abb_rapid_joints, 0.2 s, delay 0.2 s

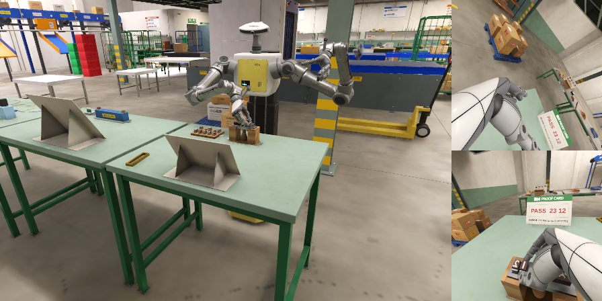R joints 61 20 -50 96 -146 67 -91, 607 183 109, 1 63 -78, 100 -1 0, 11, tips 15 31 134, 17 69 135, 7 48 68, -11 46 61. L joints -2 63 56 126 -105 86 -64, 461 456 387, 78 -59 -21, -47 -77 42, 104, tips 9 10 133, 25 -112 135, 6 -113 135, -11 -113 131. Torso joints 704. Base. Camera 1902 718 540, -82 -43 -39, -46 89 -2
T_ROB_R: MoveAbsJ [60.7,20.0,-49.7,96.1,-145.8,66.8,-90.8], vmax, fine, tool0;
T_ROB_R: g_MoveTo 11.3;
T_ROB_R: Set_thumb [15.4,31.2,133.8];
T_ROB_R: Set_index [16.9,69.2,135.0];
T_ROB_R: Set_middle [7.2,48.3,68.3];
T_ROB_R: Set_ring [-10.7,46.1,60.6];
T_ROB_L: MoveAbsJ [-1.6,63.2,56.2,126.1,-105.1,85.8,-64.3], vmax, fine, tool0;
T_ROB_L: g_MoveTo 103.7;
T_ROB_L: Set_thumb [8.8,9.9,133.1];
T_ROB_L: Set_index [24.9,-112.5,134.8];
T_ROB_L: Set_middle [6.5,-112.5,135.3];
T_ROB_L: Set_ring [-11.4,-113.3,131.3];
Set_torso [704.4];
Set_base [0.0,0.0,0.0];

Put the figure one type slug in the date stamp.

T_ROB_R: g_MoveTo 9.6;
T_ROB_R: Set_thumb [15.4,30.4,133.8];
T_ROB_R: Set_index [16.9,68.3,135.0];
T_ROB_R: Set_middle [7.2,48.4,69.0];
T_ROB_R: Set_ring [-10.6,45.8,60.1];
Set_base [0.0,-0.1,0.0];
